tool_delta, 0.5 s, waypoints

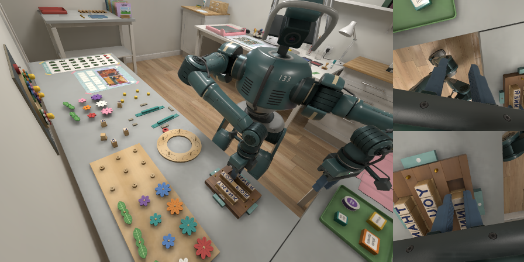R 225 560 405, 0 100 0, 77 0 64, 17. L 475 470 318, 0 100 -1, -97 0 -26, 34. Base. Camera 598, 9 66 74, 99 -13 0

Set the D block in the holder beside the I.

R500500501500500500517 L500500500 B500500500
